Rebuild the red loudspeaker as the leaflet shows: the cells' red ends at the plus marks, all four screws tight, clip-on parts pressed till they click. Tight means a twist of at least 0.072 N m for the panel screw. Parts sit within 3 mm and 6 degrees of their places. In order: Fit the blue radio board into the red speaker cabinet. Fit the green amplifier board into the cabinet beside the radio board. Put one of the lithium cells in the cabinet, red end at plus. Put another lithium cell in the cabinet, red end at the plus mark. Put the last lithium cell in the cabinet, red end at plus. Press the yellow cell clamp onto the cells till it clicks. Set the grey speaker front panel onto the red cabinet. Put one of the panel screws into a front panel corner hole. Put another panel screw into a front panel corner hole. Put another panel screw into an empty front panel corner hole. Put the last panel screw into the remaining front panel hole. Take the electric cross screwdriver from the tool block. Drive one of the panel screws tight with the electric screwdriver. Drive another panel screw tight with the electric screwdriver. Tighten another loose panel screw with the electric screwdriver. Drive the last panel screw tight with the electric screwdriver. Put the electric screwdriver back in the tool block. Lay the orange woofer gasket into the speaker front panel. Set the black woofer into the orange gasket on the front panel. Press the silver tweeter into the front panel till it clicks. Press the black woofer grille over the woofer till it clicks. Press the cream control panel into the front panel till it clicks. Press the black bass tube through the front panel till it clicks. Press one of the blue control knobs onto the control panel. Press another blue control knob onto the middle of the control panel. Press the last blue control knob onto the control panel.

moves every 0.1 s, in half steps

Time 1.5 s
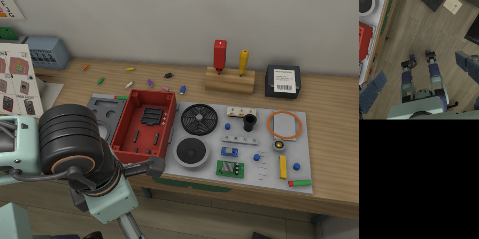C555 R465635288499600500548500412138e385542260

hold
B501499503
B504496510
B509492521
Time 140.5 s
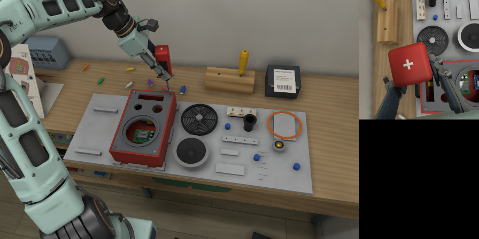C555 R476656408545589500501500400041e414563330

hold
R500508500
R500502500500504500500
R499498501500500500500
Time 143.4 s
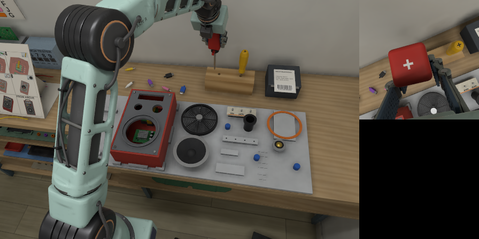C555 R519655435514590542594500467041e466566336

R523542514503482500500
R505524506
R500506503500498500500
hold
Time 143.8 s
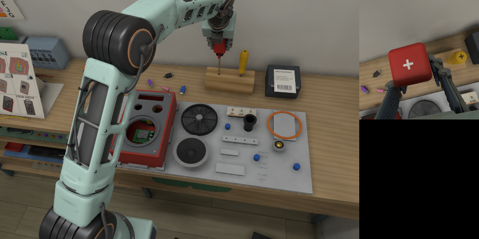C555 R523662438509589544598501479041e472571338

hold
R499506499
R497512497
R499516499
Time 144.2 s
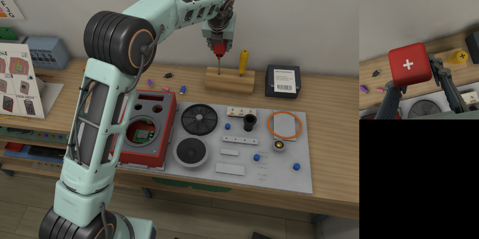C555 R523664438509590544598501479041e472571338

R500518497
R500524497
R499528499
R499540499
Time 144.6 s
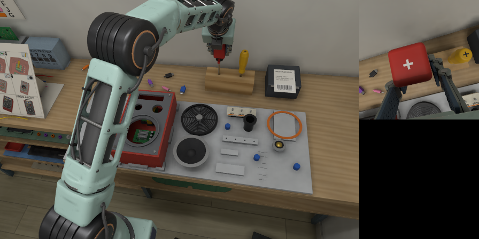C555 R523669438509590544598501479041e473572339

R500548500
R500542500
R499532499501500501500
R499520499
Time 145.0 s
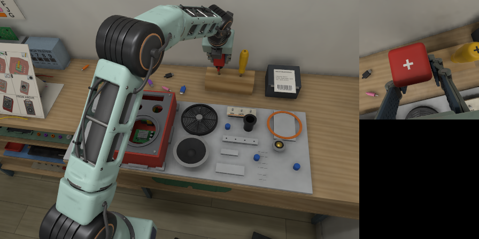C555 R523679438509589544598501479041e475576341

R499514499
hold
hold
hold
hold
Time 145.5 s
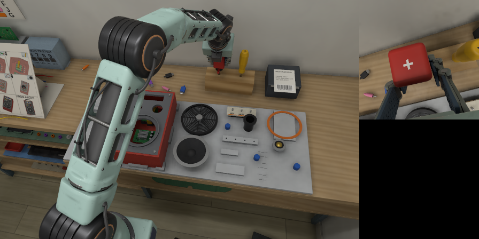C555 R523681438509589544598501479041e475576341

hold
R497496500
hold
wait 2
R497500500500500500531
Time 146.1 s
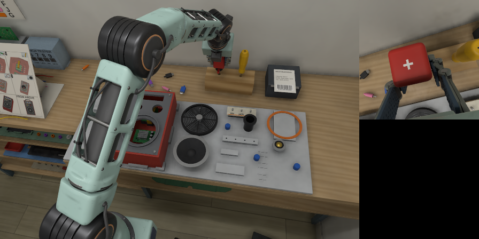C555 R523681438509589544598500479041e475576342

hold
hold
hold
hold
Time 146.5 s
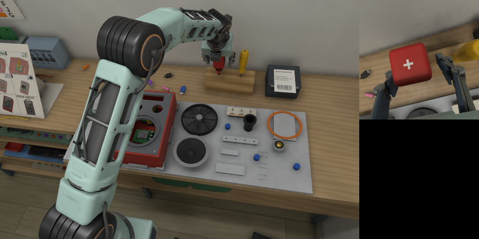C555 R523681438509589544598500479072e475576342

hold
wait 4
R501500499
hold
hold
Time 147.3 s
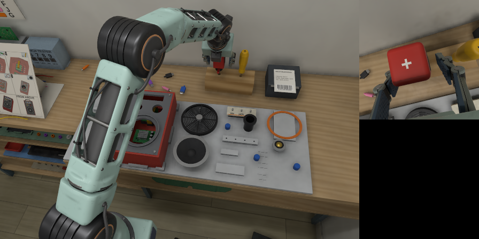C555 R523681438509589544598501479072e475576341

hold
R500472500
R500438500
R500408500
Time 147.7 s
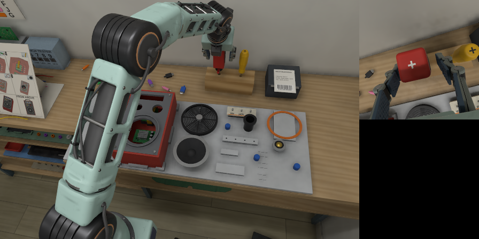C555 R523672438509589544598501479072e474574340

R501398499
R504402496499500501500
R510410491
R527442470493500501500
